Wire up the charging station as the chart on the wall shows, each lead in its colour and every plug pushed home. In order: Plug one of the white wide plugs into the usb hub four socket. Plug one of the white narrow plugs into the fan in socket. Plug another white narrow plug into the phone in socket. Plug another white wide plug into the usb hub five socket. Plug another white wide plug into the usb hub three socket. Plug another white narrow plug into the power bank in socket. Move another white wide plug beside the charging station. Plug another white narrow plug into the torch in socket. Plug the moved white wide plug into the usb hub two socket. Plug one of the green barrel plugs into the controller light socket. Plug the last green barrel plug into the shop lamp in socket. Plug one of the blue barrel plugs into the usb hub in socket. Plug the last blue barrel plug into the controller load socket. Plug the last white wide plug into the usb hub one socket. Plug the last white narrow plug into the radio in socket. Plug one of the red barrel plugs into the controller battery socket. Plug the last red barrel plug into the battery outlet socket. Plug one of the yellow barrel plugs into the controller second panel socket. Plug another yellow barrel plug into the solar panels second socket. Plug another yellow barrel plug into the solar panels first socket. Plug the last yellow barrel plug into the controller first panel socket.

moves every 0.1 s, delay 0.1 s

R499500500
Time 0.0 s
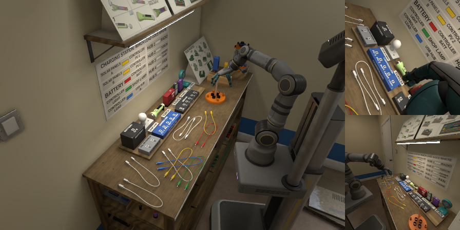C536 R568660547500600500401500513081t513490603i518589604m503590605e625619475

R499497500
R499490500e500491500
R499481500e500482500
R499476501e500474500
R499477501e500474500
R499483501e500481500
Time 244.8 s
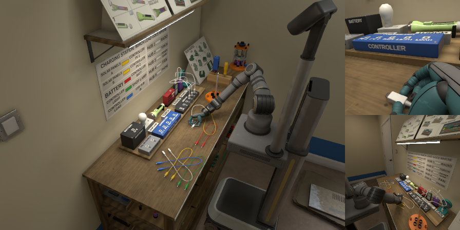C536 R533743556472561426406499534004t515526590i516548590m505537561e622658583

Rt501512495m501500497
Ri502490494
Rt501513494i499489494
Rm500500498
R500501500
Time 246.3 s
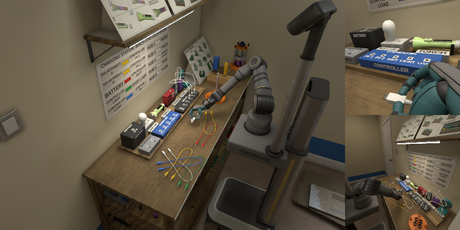C536 R533728555473561425406500535004t514527591i517548593m505539554e624644578

hold
Ri500493496
hold
R501494501
R505483503502501499500
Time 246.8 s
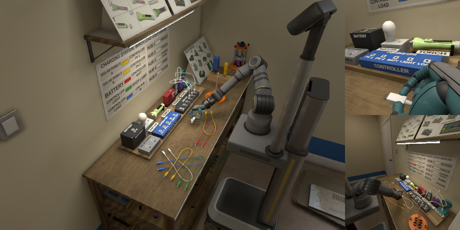C536 R533727556473560425406500534004t514527591i515548592m505538553e624644578

R509469505504501499500
R513457506506502498500
R516449507506502498500t501508496i502492495
R517446507507502497500t501510496i502490495
R517445508507502497500t501511495i502489494
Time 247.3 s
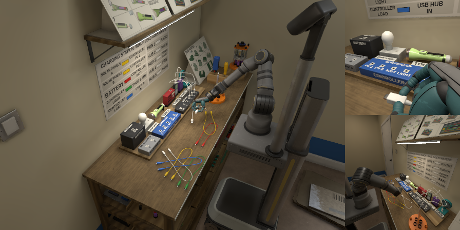C536 R537712558472566430407500537004t514527591i516548592m505538553e627630568

R517445508507502497500t502512494i502488493
R516445507506502497500t502513494i502487492
R515446506506502497500t502514493
R513447505505501497500
R511447505505501497500e439497414
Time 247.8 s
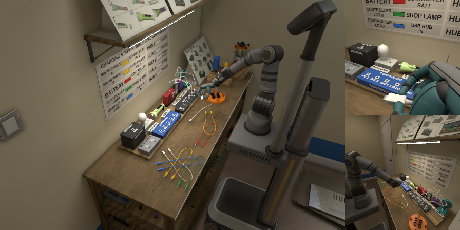C536 R545689562473574439409500540003t514528591i517548593m505538553e622611536

R509445504505501497500e448508429
R507442503505501498500e465512445
R507440502505501498500e479511460
R506440502505501498500e487509472
R506440503505501498500e492507481
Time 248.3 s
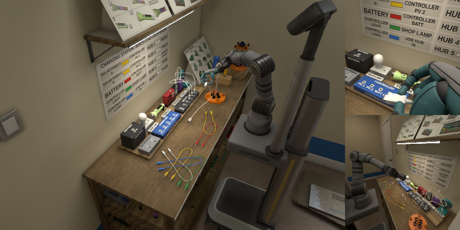C536 R548667563475580446410500543003t513528590i517548593m505538553e602612507

R505440503505501498500e495505488
R505440503505501498500e498503494
R505440503505501498500
R506443503504501498500
R506447503504501498500
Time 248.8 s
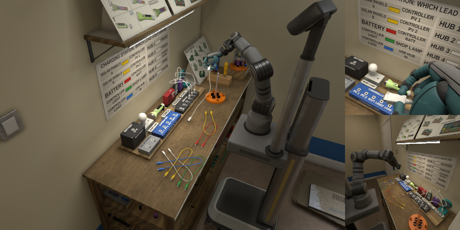C536 R551642564477585453410500545003t513528590i517548593m505538553e600615501

R505454503503501498500
R503463503503501499500
R502475502e505496506
R501486502t503512494
R501494501500500500500t503508497i500491495
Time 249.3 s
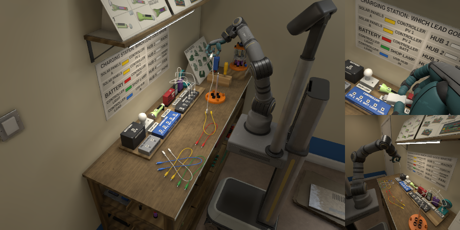C536 R553626565478588457411500546003t513528590i517548593m505538553e600614504

Rt503506498i500493496
R500500501
Rt502507497
hold
hold
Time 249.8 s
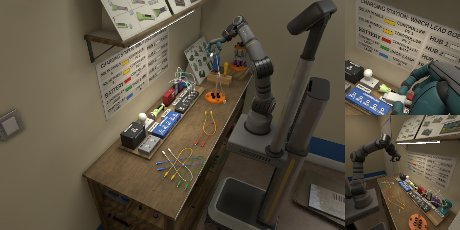C536 R553625565478588457411500546003t515527591i517548593m505538553e601613504

R499500501
R499500502
hold
hold
hold
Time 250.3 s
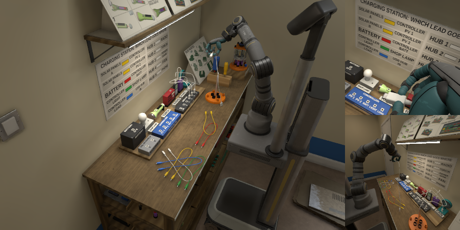C536 R553625565478588457411500546003t515527591i517548593m505538553e601613504

hold
hold
hold
B500495500
B501483501
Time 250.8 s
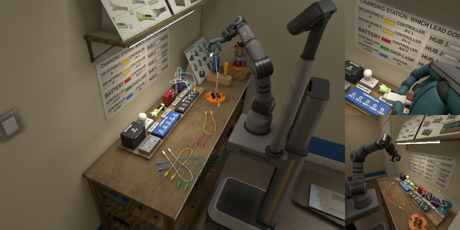C536 R553625566478588457411500546003t515527591i517548593m505538553e601613504

B502471502
B502467502
B501477502
R498500498
R497500495
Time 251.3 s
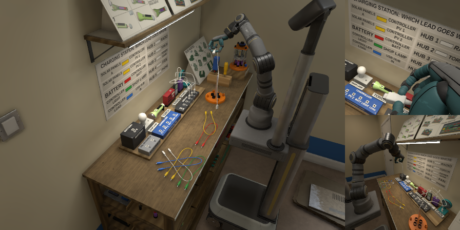C536 R558625577478587457411500545003t515527591i517548593m505538553e606613515

hold
hold
hold
hold
hold
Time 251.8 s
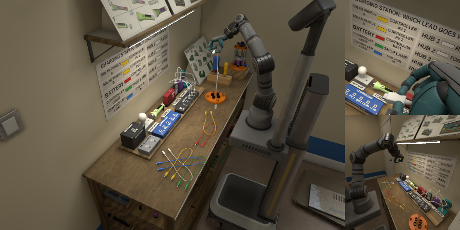C536 R557625576478588457411500545003t515527591i517548593m505538553e606613515

hold
R498500495500496500500
R495500488500492500500
R490500478500486500500
R486499470500481500500
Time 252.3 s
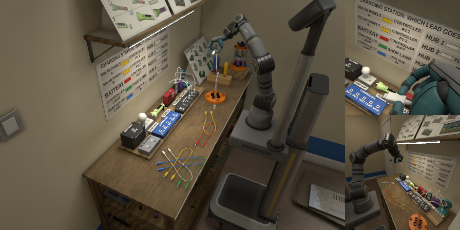C536 R556625573480588456409500541003t515527591i517548593m505538553e606613514

R484498464500478500500
R483497462500477501500e506499498
R483498461500477501500t502508497i500492495e507498499
R484499462499477500500t502509496i500490494
R484504465499477500500t502508496i500492495
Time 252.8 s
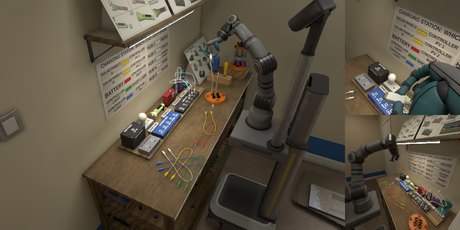C536 R550625558494588453401499510003t515527591i517548593m505538553e607613513

R484511469500477500500t501507497i500493496
R485524476500477501500
R485536484500477501500e503496512
R486549493500478500500e503495520
R487557500501479501500t501509496i502492495e503494527
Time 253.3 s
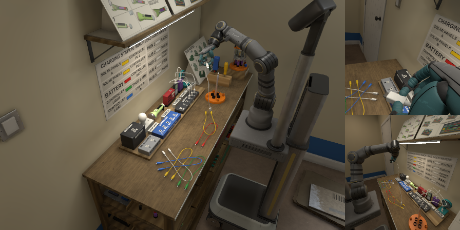C536 R544633546510588453403499477004t515527591i515548593m505538553e608612515

R486561504504480502500t501510495i502491494e497497526
R485560506507481504500t501511495i502490494
R483553507511483506500t501512494i502489493
R481546508514485508500t501514493i503488492
R481540508516487510500i503487492
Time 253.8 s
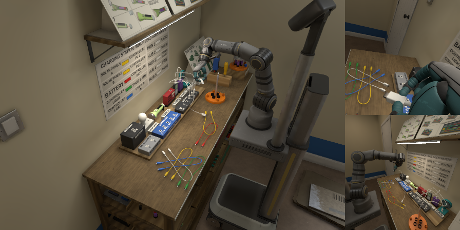C536 R538658548519592465413499450004t515527591i515548592m505538553e606612524

R481536508516488511500
R481534508516489512500
R481533508516489513500
R481533508515489513500
R480533509515489514500
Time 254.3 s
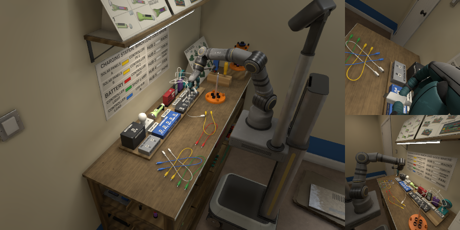C536 R530673552507599489424498436004t514527591i515548592m505538553e599615522

R478532510515489514500
R473531511515490515500
R469529514514491516500
R464528517513491516500
R459526520513491517500
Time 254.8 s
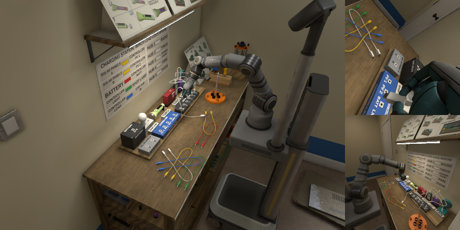C536 R518687557486599510435499424003t514527591i515548592m505538553e593618521

R455526522513491517500
R453525522513492518500
R453524523512492518500e469527511
R453524523511492519500e470530514
R452525524511492519500
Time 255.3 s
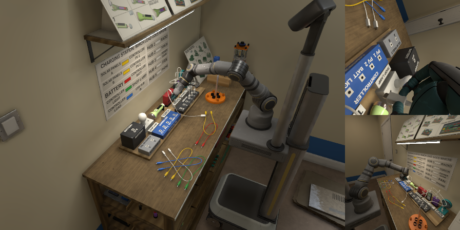C536 R499697567461589524445499416003t514527591i515548592m505538553e580627524

R450527524510493519500
R450527524509494517500
R454526523506496513500
R461523520503497508500
R470518515
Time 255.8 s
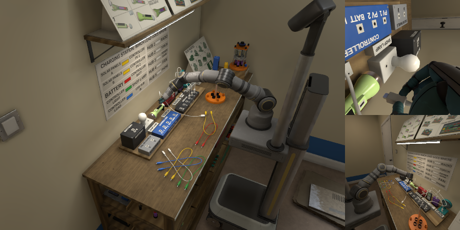C536 R478708577441575530454499411003t514527591i515548592m505538553e568643534

R479513511
R488507506
R495503503t500512493i502489493
Rt500511494i502490494
Rt500507496i501494496
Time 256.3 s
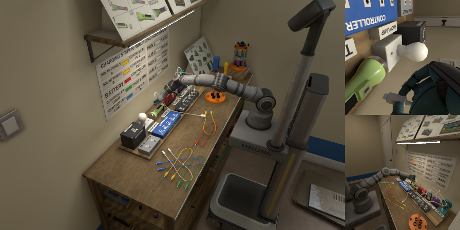C536 R471713580439573530455498411003t513528591i517548592m505538553e565653541

Rt501507497i499494497
hold
hold
hold
R501499500
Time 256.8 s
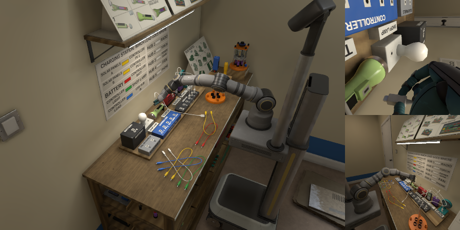C536 R471713580439573530455498411003t512528590i516548593m505538553e564653541

hold
hold
R500499500
hold
hold
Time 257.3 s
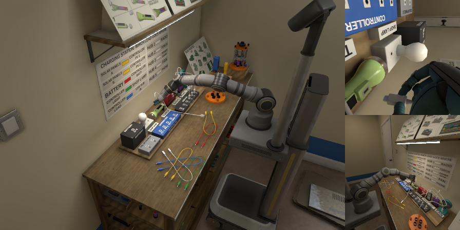C536 R471713580439573530455498411003t513528590i516548593m505538553e565653541

hold
hold
R502504501497500500500
R504508501494501501500
R505514501491501501500
R504515501491501501500
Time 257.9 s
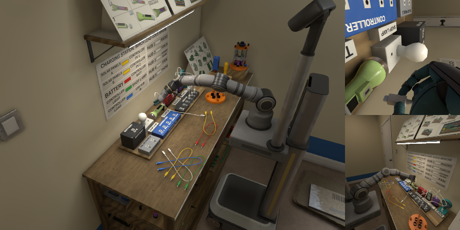C536 R471714580439574528454496411003t513528590i516548593m505538553e564653541

R502514502
R500511501
hold
hold
hold
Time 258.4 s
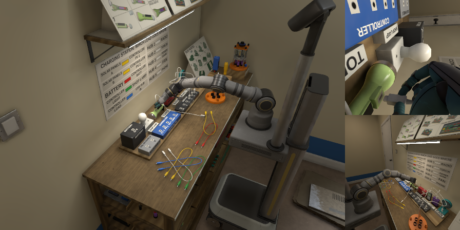C536 R472719580438575523454489412003t512528590i516548593m505538553e564657544

hold
R499501499499502500500
R498503499499503500500
R497503499t503506498i501493496
R498503499
R498502500
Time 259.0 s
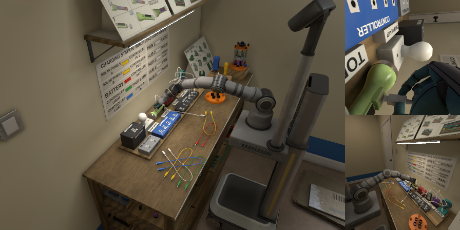C536 R471720580439575524452488413003t513528590i516548593m505538553e564657544

R498502500
R498502500
R499502500
R501503500
R502504501t501508496i500492495
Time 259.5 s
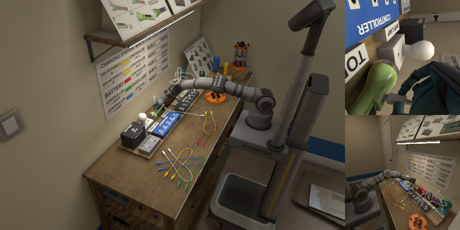C536 R470721580439575524451488413003t514527591i517548593m505538553e564658544

Rt502509496i500491494
R501503501t502510496i501489494
Rt504512495i503488493
Rt504513494i503487492
Ri503486492
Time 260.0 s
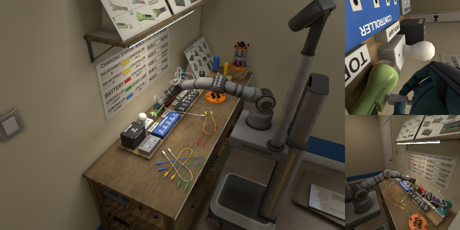C536 R471721579439575524451488413003t512527590i515549592m505538553e564658544

hold
R500501501
R500498501
R501496501
R503494501
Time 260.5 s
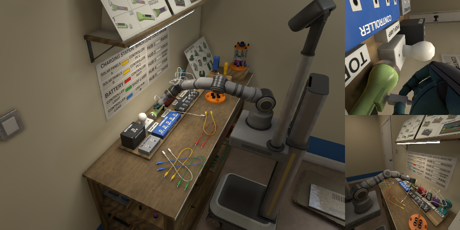C536 R471721579439575524451488413003t513527590i515548593m505538553e564658544

R504494501t502510496i502490494
Rt501507497i501493496
hold
hold
R501499501
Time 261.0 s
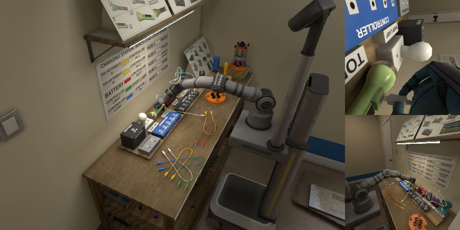C536 R472720580439575524451488413004t514527591i515548593m505538553e564656543

hold
R501499501500499499500
R500501501502496498500
R500502501504493497500
R499503501504494497500
R498502500
R497501500
